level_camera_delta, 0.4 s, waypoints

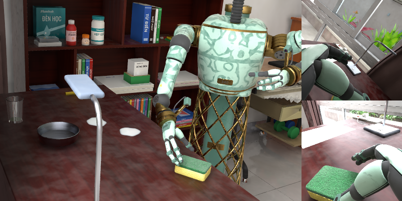R 148 515 988, 65 67 -36, -45 -3 -89, 81, tips 13 -10 103, 18 89 104, 3 90 105. L 340 288 1066, -99 15 -1, -1 -2 100, 81, tips 13 10 103, 18 -89 104, 3 -89 105. Camera 567, 3 34 94, 100 -9 0

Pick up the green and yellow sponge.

R523523487500500501494t500507502i500496501m500496500 L499500500500500500500
